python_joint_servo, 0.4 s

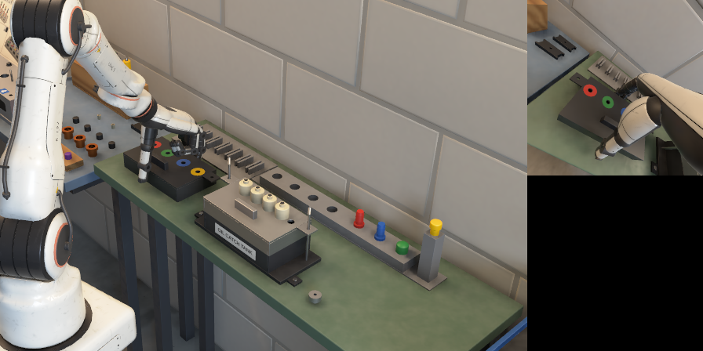R joints -25 24 112 -66 28 80, 638 208 34, -1 0 -100, 98 -19 -1, 136, tips 21 -12 176, 34 145 178, 9 145 178, -14 57 94, -30 55 85. Torso joints 505. Base. Camera -578 -896 1059, 69 47 -54, 57 -82 2
arm.servo_j([-0.443, 0.410, 1.962, -1.157, 0.490, 1.399])
arm.gripper.move(0.136)
arm.move_thumb(0.021, -0.012, 0.176)
arm.move_index(0.034, 0.145, 0.178)
arm.move_middle(0.009, 0.145, 0.178)
arm.move_ring(-0.014, 0.057, 0.094)
arm.move_little(-0.030, 0.055, 0.085)
torso.move(0.505)
base.move(0.000, 0.000, 0.000)

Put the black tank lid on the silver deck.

arm.servo_j([-0.444, 0.411, 1.961, -1.158, 0.490, 1.400])
arm.gripper.move(0.102)
arm.move_thumb(0.021, 0.003, 0.177)
arm.move_index(0.034, 0.132, 0.178)
arm.move_middle(0.009, 0.130, 0.178)
arm.move_little(-0.030, 0.056, 0.084)
